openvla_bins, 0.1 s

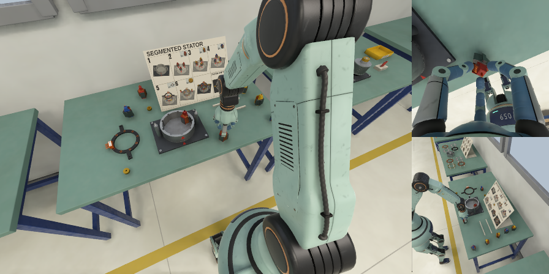R 83 -36 781, 0 56 83, 80 50 -34, 31, tips 0 -23 147, 20 12 147, -20 12 147. Base. Camera 698, 0 -56 -83

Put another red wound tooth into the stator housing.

128 128 128 128 128 128 53 128 130 128 126 127 128 130 127 128 128 128 128
